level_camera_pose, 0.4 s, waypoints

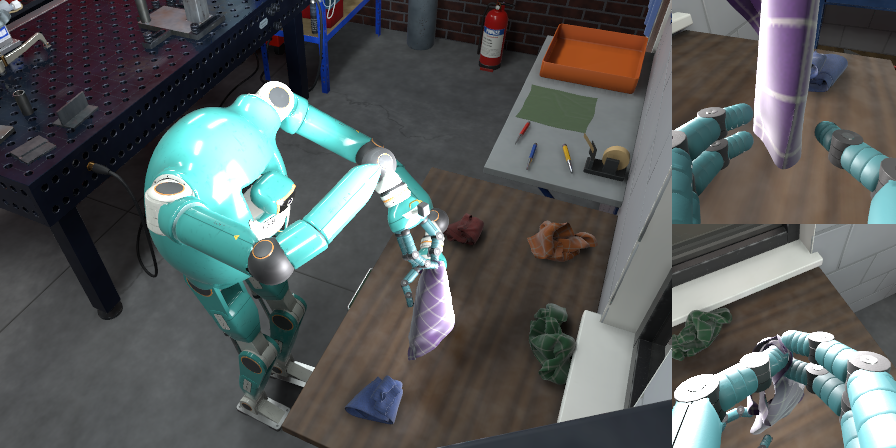R 163 922 817, 46 70 -55, -77 0 -64, 0, tips 0 -5 142, 12 6 145, -12 5 144. L 172 1194 917, -22 36 -91, -97 0 23, 46, tips 0 32 145, 12 -31 147, -12 -31 146. Base. Camera 2078, -3 70 71, 100 4 0
R541730454546570445423500436000t500500500i500500500m500500500 L543799479478536409403500523046t500500500i500500500m500500500 B500500500

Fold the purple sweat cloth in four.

Rt500515491i500487494m500488494 L543799479478536409403500523041t500497499i500503500m500503500
